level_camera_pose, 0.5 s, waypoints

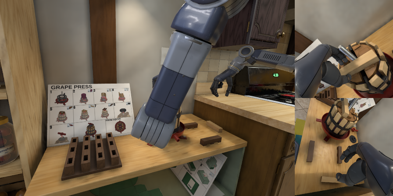R 414 145 758, 8 100 -1, -99 8 9, 37, tips 15 21 124, 24 73 125, 7 73 125, -10 40 66, -22 39 59. L 81 148 673, -5 99 12, 36 13 -92, 33, tips 14 -23 125, 23 -71 125, 6 -71 126, -10 -40 60, -22 -40 54. Base. Camera 383, 1 23 97, 100 -4 0
R603536439508600499401508509037t500500500i500500500m500500500r500500500l500500500 L520537418495599512536513408033t500500500i500500500m500500500r500500500l500500500 B500500500

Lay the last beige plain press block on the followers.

R608564446515599502402515488038 L507521407498600509515509402033t501500500r500500504l500501504
